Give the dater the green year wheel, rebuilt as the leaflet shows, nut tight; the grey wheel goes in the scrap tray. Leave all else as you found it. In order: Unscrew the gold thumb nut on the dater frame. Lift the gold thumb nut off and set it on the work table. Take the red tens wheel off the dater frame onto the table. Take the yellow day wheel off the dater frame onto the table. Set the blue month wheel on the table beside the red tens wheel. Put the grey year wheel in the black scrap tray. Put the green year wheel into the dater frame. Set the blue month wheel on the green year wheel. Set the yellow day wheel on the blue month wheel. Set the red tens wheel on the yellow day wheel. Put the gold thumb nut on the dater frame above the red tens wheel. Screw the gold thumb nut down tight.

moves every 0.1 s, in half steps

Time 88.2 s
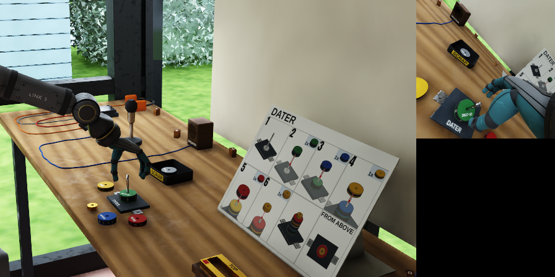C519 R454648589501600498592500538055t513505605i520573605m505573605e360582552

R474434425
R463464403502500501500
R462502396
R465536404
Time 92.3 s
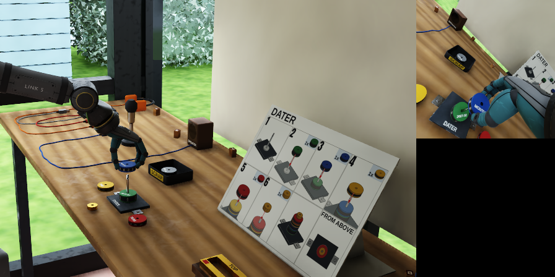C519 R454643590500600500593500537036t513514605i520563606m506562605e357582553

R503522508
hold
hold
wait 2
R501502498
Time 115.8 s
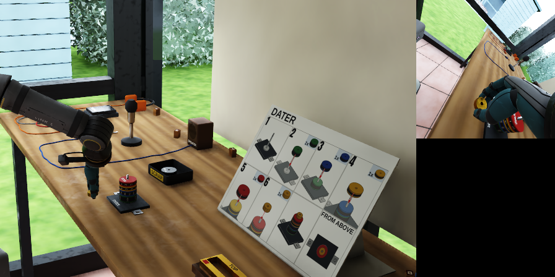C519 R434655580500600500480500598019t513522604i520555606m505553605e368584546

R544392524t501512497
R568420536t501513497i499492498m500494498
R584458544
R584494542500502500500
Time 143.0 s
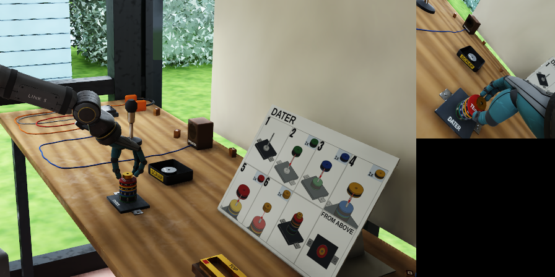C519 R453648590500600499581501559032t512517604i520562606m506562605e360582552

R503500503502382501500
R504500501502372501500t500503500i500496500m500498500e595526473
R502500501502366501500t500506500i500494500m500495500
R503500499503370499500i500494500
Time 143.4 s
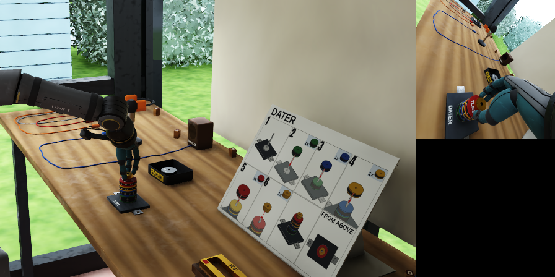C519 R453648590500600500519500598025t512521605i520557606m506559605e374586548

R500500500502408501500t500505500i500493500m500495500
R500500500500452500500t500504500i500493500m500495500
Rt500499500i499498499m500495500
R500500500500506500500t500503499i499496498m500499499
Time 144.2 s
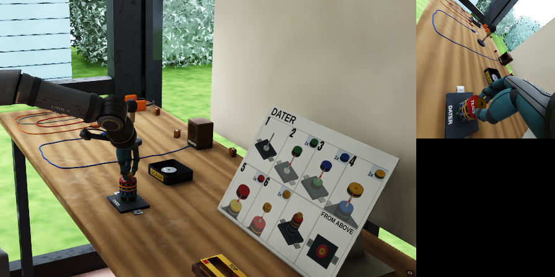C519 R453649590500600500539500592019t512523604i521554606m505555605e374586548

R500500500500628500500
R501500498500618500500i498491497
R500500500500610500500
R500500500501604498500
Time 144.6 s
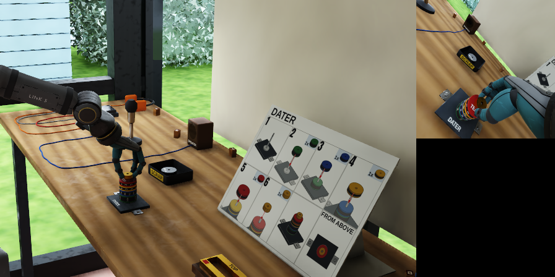C519 R453649590499600500589501545018t512524604i521555606m505555605e360582552

R502500501501600498500
R502500501500602500500
R502500501500610500500
R503500499499620497500
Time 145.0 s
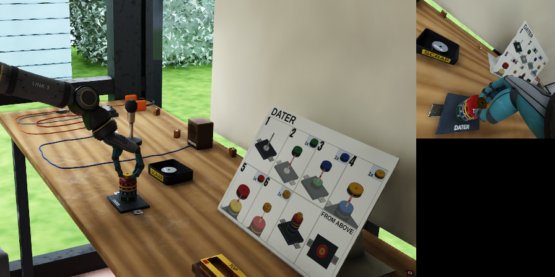C519 R453649590499600500599501485018t511524604i521554606m505555605e360582554

R503498499499628497500
R503498499499634497500
R504498500500636500500
R503500499498618499500e592546544
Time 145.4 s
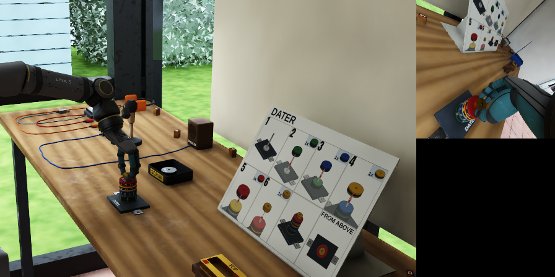C519 R453649590500600501560501420018t511523604i520553605m505554605e373586560

R503500499498574499500
Rt503508498i499496499m500497499
Rt501501500i500499500m500499500
R501498498501482503500t501499500i500501500m500501500
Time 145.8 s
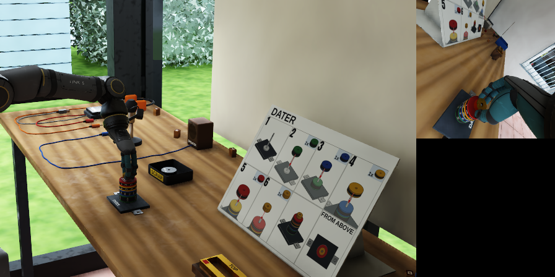C519 R453649590501600499540499409020t510521605i521554606m505555605e381590563

R501498498501438503500t501499500i500502500m500502500
R500498500502396501500t501499500i500503500m500503500
R500498500500372500500t500498500i500503500m500503500
R498498499500368500500t501496500i500507500m500505500
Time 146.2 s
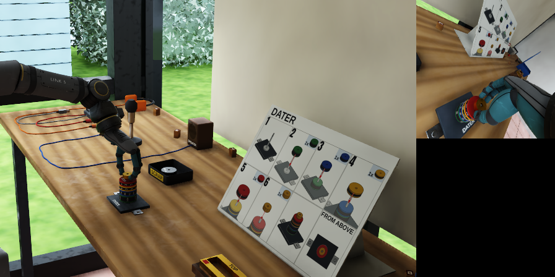C519 R453648590499600500584500446026t511519605i521557606m505558605e370585558

R498498499500372500500t501497500i500505500
R500498500500378500500m501503500
R503498499501386498500
R503498497501394498500t501500500
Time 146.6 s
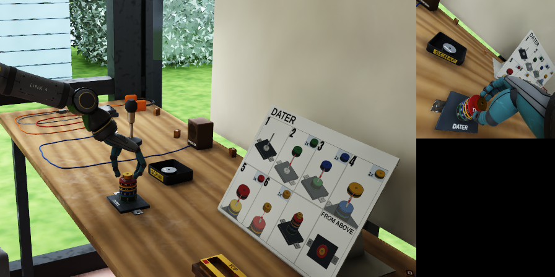C519 R453648590499600499599501515032t512517605i521561606m505562605e359582554

R503498497503398499500i499500500
R503500499501396498500
R504500501501390498500
R503500503501380498500
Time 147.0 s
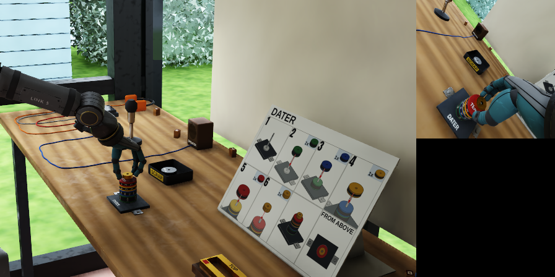C519 R453649590500600499571501570032t513517605i520561606m505562605e362582552

R503500503502372501500t500503500i500497500m500498500
R502500501502366501500t500505500i500494500m500495500e609540470
R502500501502368501500t500505500
R501500498502404501500t500505500i500494500m500495500
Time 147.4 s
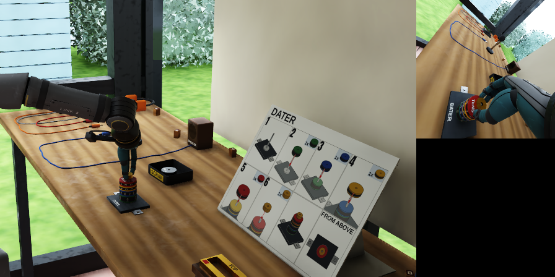C519 R453648590500600500502500600023t513521605i520556606m505557605e378588547

R501500498t500505500i500494500m500495500
R500500500500484500500t500499500i500499500m500495500
R500500500500502500500t500502499i500496498m500499499
R500500500500540500500t500508498i499494498m500497498
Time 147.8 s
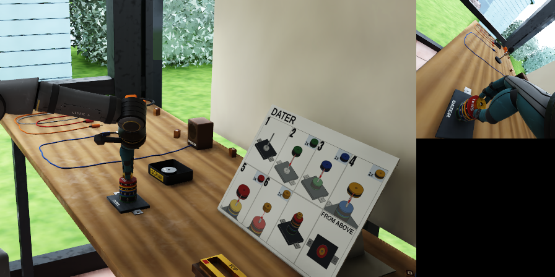C519 R453649590500600500490500599021t513522605i520555606m505555605e384591546

R501500498500586500500t501514497i499492498m500496498
R499500497498620499500t501515496i499492498m500495498
R499500497500634500500t502514496i499491498m499494498
R500500500500628500500
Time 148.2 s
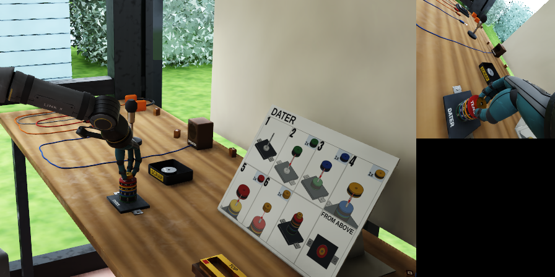C519 R453649590499600500555501584019t512524604i521555606m505555605e370584549

R500500500500620500500t503513496
R500500500500610500500
R500500500501604498500
R499500502499600497500
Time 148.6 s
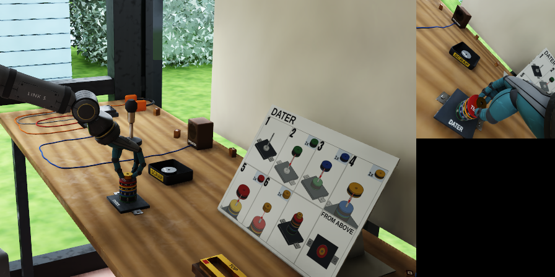C519 R453649590499600500595501533019t512524604i521555606m505555605e359582553

R501500503498602499500
R501500503498608499500
R502500501498616499500
R504498501499626497500
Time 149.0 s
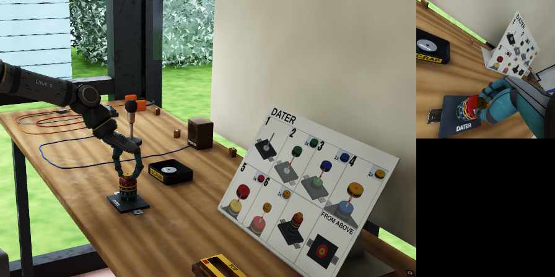C519 R453649590499600501595501469019t512524604i521555606m505555605e361582555

R504498500498634499500
R504500500498636499500t504513496i498491497
R502500501496620500500
R502500501496578500500
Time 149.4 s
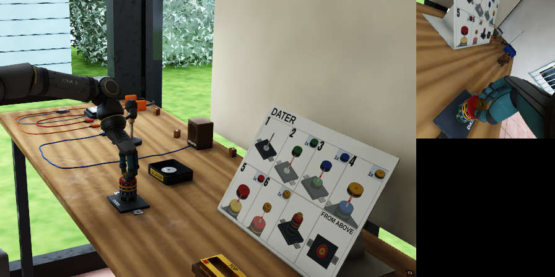C519 R453649590500600501548501412019t511522604i520553605m505553605e376588561

Rt503509498i499496499m500497499
Rt501502500i500499500m500499500
R502498501500502500500t500499500i500501500m500501500
Rt500499500i500501500m500502500
Rt500498500i500502500m500502500
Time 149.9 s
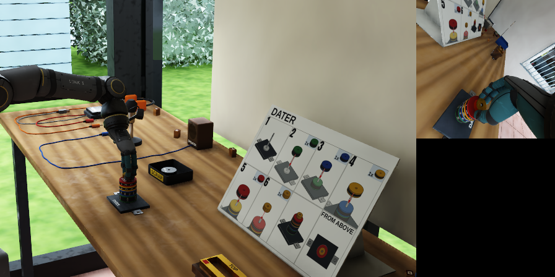C519 R453649590500600500540500408023t511520604i520555606m505555605e380590564

R500500500t501498500i500503500m500503500
Rt501495500i500507500m500505500
Rt501497500m500505500
Rt501499500
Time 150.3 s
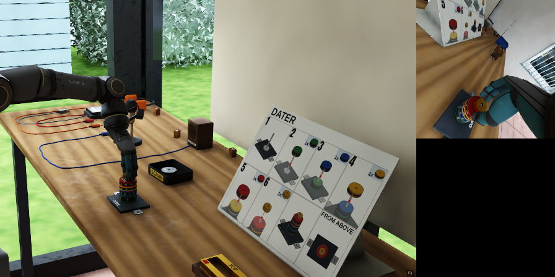C519 R453649590500600500540500408032t512516604i520561606m505560605e380590564

R500500500500482500500m501502500
R500498500500442500500
R501498498500400500500
R501496498500374500500
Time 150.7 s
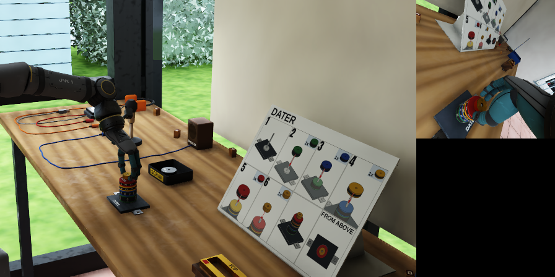C519 R453649590500600500563500423033t512517604i520562606m506562605e374587560

R501498498500368500500
R500498500500370500500
R500498500500378500500
R500498500501386498500
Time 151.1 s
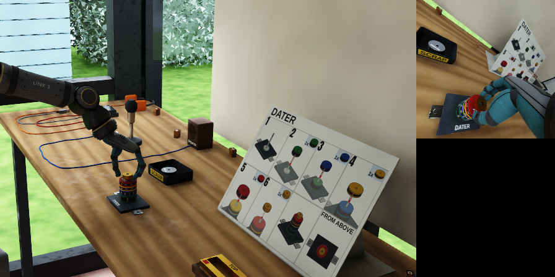C519 R453649590499600500600501498033t512517604i520562606m506562605e360582554

R503498499501396498500
R504498500501400498500
R504500500501398498500
R504500501501392498500
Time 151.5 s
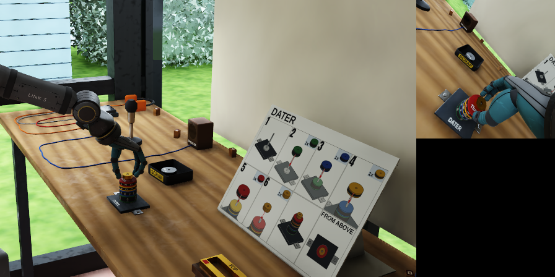C519 R453649590499600499583501555033t512517604i520562606m506562605e359582552

R504500501503382499500e566514479
R504500501503374499500t501501500i500497499m500499500
R502498501502366501500t501505500i500493499m500495500
R499498502500364500500i500494500
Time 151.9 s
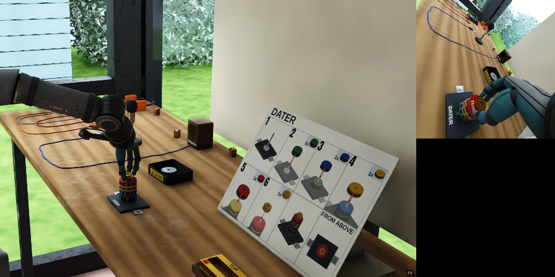C519 R453648590500600500523500597026t513519604i520558605m506559605e373585549

R500500500500394500500t500505500i500496500m500495500
R501502498502440501500t500504500i500496500m500495500
Rt500504500i500499500m500495500
R500500500500498500500t500501500i500498500m500499500
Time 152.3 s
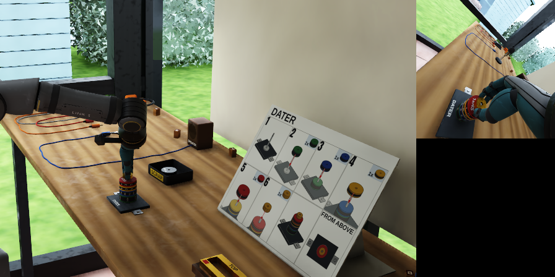C519 R453649590500600500487500599021t513523605i520556606m506555606e385591547

R500500500498532499500t500506499i499496499m500498499
R500500500498578499500t500511497i499493498m499495498
R500500500500616500500i499494498
R500500500500632500500t501512497i499492498m500494498
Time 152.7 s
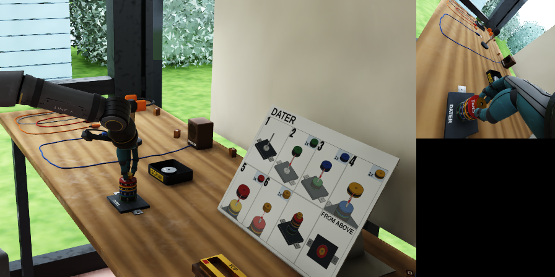C519 R453649590500600499532501595019t512524604i520555605m505555605e375586548

R501500498500630500500t502512497m500494498
R501500498500622500500t503514496m500493497
R501500498501612498500i498492498
R500500500501604498500
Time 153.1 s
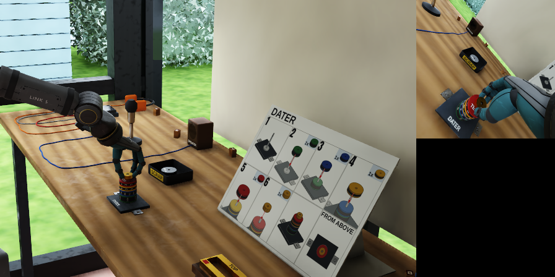C519 R453649590499600499587501550018t513524604i521556606m505554605e361582552

R502500501501600498500
R501502503500602500500
R502500501500608500500
R502500501500616500500
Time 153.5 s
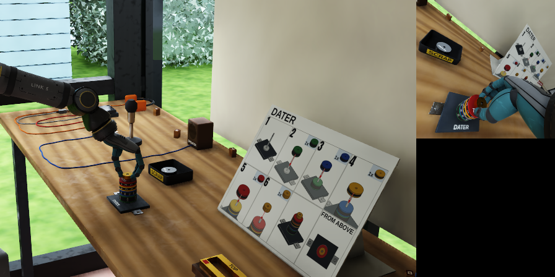C519 R453649590499600500600501491018t513524604i520556606m505554605e359582554

R504500500499626497500
R504500500499634497500
R504500500498638499500
R503500499498628499500e600548546
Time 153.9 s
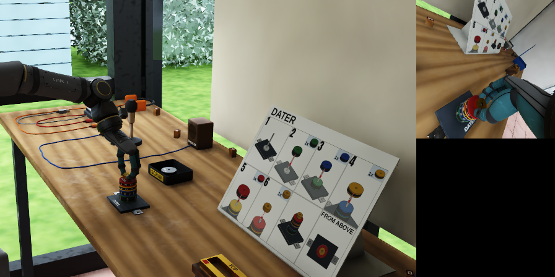C519 R453649590500600501564501423018t512523604i520554605m505554605e372586559

R503500499497588501500
Rt502510498i499495499m500496499
R501500498499514502500t501503500i500499500m500499500
Rt501500500i500501500m500501500
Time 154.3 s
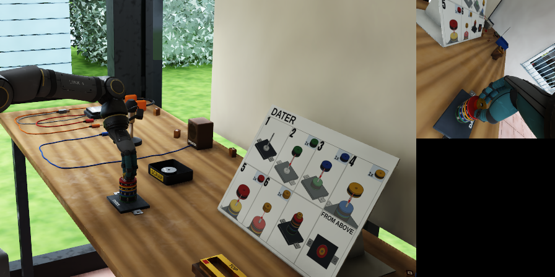C519 R453649590500600500540500409020t511522605i520554606m505554605e380590563

Rt501499500i500502500m500501500
Rt501499500i500502500m500502500
Rt501498500i500503500m500503500
Rt501495500i500506500m500506500
Rt501495499
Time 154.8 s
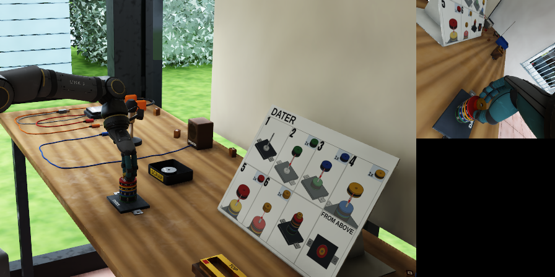C519 R453649590500600500540500408027t512519605i520558606m505558605e381590563

Rt501498500
hold
R502498501500476500500t500501500
R502498501500434500500
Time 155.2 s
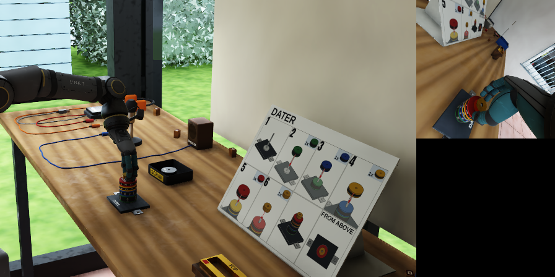C519 R454649590500600500543500409033t513517605i520562606m505561605e380590563

R500496500500396500500
R498496499500374500500
R498498499500370500500
R498498499500374500500
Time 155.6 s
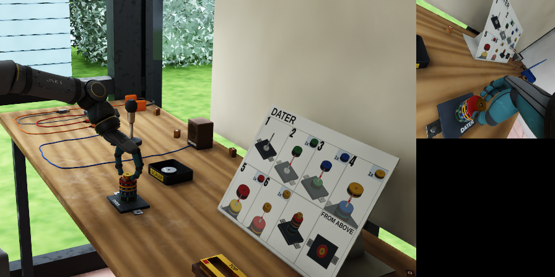C519 R453649590499600500590501456032t513517605i520562606m505561605e366584556

R500498500500380500500
R503496499503388499500
R504496500503396499500
R505496498501400498500
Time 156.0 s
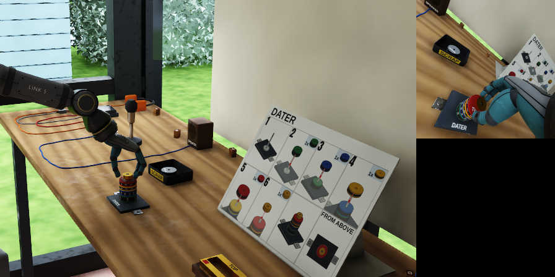C519 R453648590499600500597501522032t513517605i520562606m505561605e358582553

R504496500501398498500
R504498501501392498500
R503498503503382499500
R501498503503374499500
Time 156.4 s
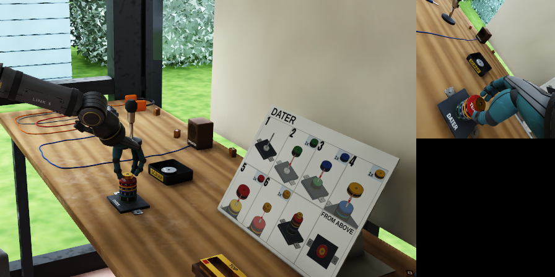C519 R453648590499600499566501575032t513517605i520562606m505561605e364583551

R502498501503368499500e604536471
R502500501500376500500t500503500i500496500m500497500
R503500499500414500500t500505500i500494500m500495500
Rt500505500i500494500
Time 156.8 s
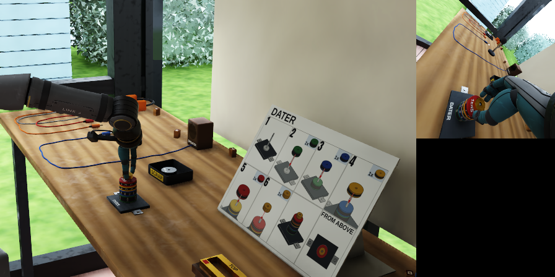C519 R454648590500600500500500600027t513519605i520559606m505559605e381589547

Rt500505500i500494500m500495500
Rt500504500i500498500m500495500
Rt500499500i500498499m500499500
Rt501514496i499491497m500494497
Rt502526490i498485495m500489494
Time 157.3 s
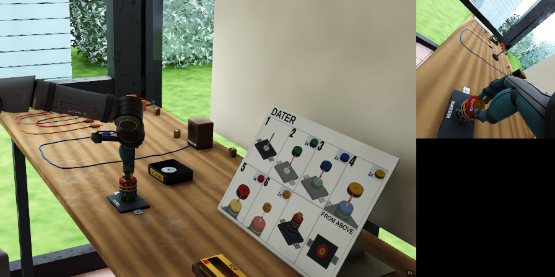C519 R453648590500600500495500600020t513523604i521555605m505555605e382590547

hold
Rm500489496
Ri497487496
Rt504521491m499488495
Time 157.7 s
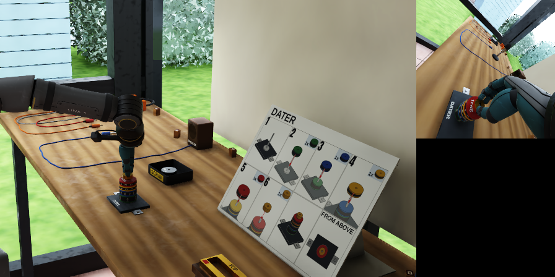C519 R453647590500600500495500600011t511528603i521551604m506554605e382590547

R501504498500510500500
R501504498500550500500t504523490i498488496
R503506499500592500500t505524489i498488495m499487494
R501506496500622500500t505525488
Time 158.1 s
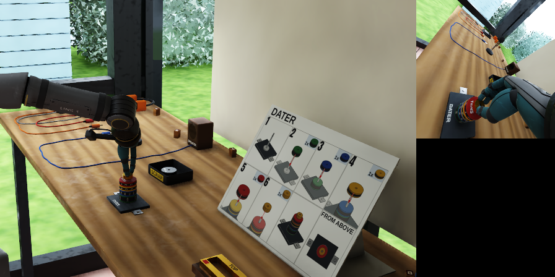C519 R453647590500600500510500600011t511528603i520550605m505553605e376587548

R501506496500628500500
R501506496500616500500t506526487i497488495m500486493
R501504496500598500500t506527487i497487495m500486493
R501506498500586500500t506527486m500485493
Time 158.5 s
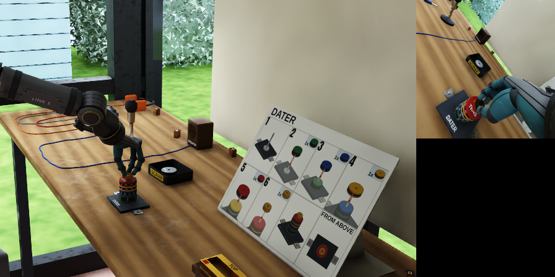C519 R453647590500600500577500564010t511529603i521550604m505553605e362582552

R501506498500582500500
R500506500499582502500
R500506500499580502500
R500506500499580502500
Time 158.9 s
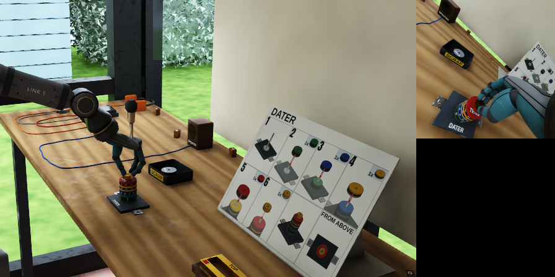C519 R453647590500600500598500521009t509530603i522549604m506554605e358582553

R501506498500582500500
R501506496500582500500
R501506496500582500500
R501506496499582502500
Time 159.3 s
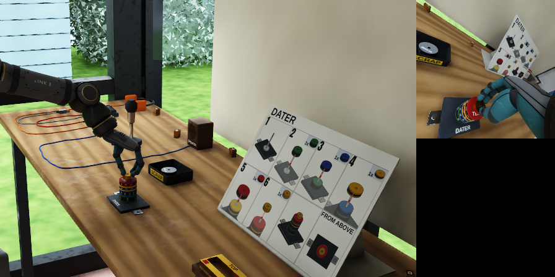C519 R453647591500600501597500474008t505530602i522547604m507554605e362583555

R500506494499578502500
R500506494499554502500
hold
hold
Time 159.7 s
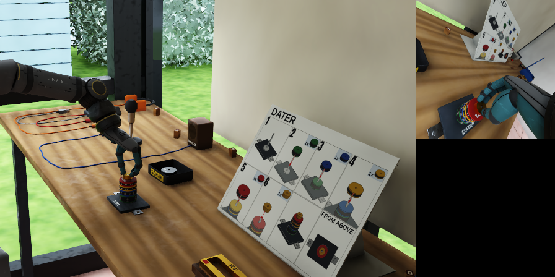C519 R454648591501600500583500444006t501531601i521545603m507554604e368584557

hold
R501498498500500500500
hold
hold
hold
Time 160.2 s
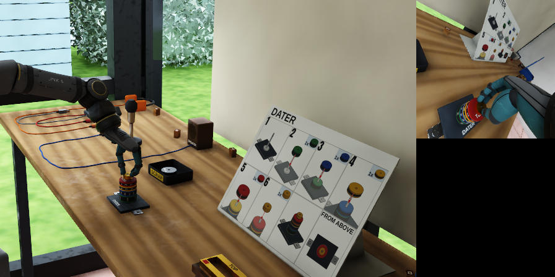C519 R454648591501600500583499444006t500531601i521545603m507554604e368584557

hold
R501500498500500500500
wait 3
R498502495499504502500t514524490i497493496m498486494
R497504492499506502500t513510498i498503500m499496498
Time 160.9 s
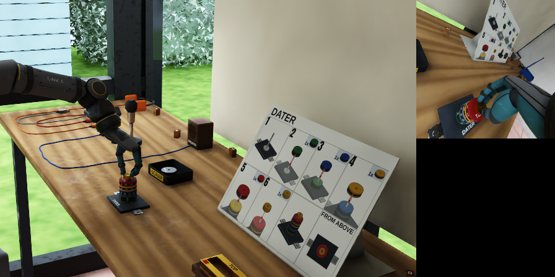C519 R454648591501600500583499444006t501531601i521545603m507554604e368584557

Rt510486504i500518503m500512501
R497502490t507473503i499528502m498521501
R500484489t508469502i499529502m498521501
R496464499501500503500t509468500i498519499m499513500
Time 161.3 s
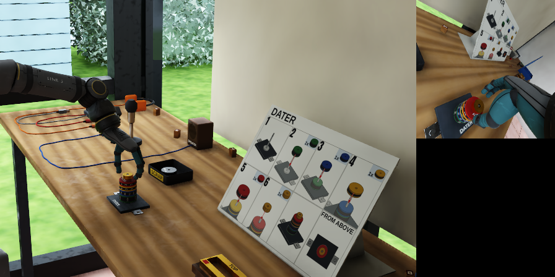C519 R454646590500600500582500443053t510508605i520573606m505575605e368584557

R492434499500488500500t506486499i499507499m500504499
R481420493500474500500t502498500i500501500
R467420487500462500500t499504501m500499500
R454426481499460502500
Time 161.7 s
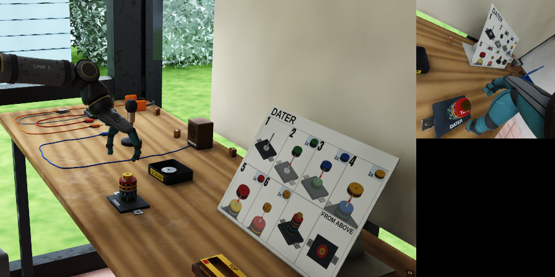C519 R450634589500600500590500456062t513501604i520576605m506576605e361582555

R450438480499460502500
R452448481499466502500
R459460484500472500500
R468470487500478500500
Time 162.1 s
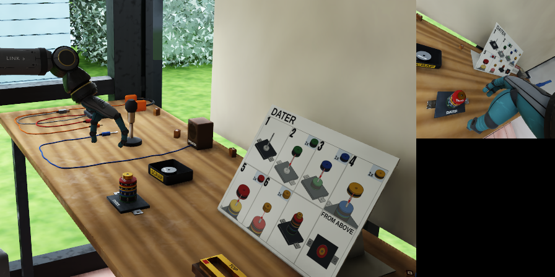C519 R441625585500600500597500475061t513503605i520576605m506576605e347581553

R481482493
R493492497499494502500
hold
hold
